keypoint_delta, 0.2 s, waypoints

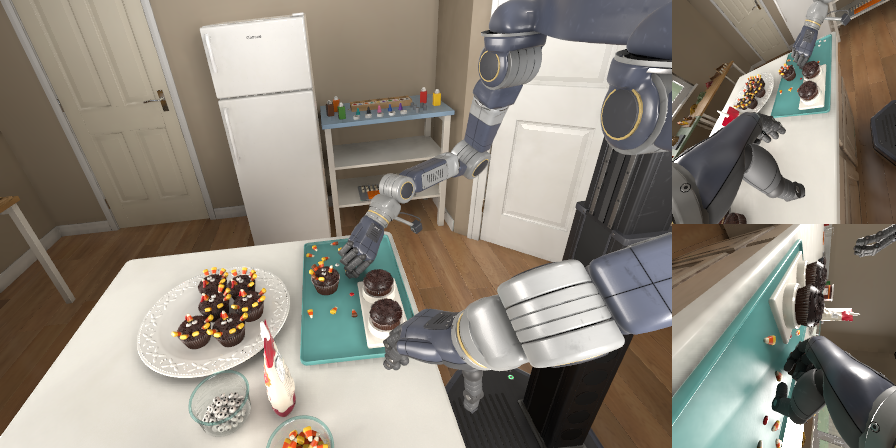R -29 563 713, -69 72 6, -9 0 -100, 9, tips 17 30 106, 18 64 108, 6 43 74, -10 40 66, -21 39 60. L 93 427 306, 0 100 1, 62 0 -79, 83, tips 15 2 124, 21 -96 125, 4 -96 126, -13 -96 121, -27 -95 107. Base. Camera 575, -5 52 86, 100 10 0

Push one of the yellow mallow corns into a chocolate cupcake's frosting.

R496500501498499499499499490t500499500i500500500m500500500r500500500l500500499 L500500500t500499500i500499500l500498500 B500500500
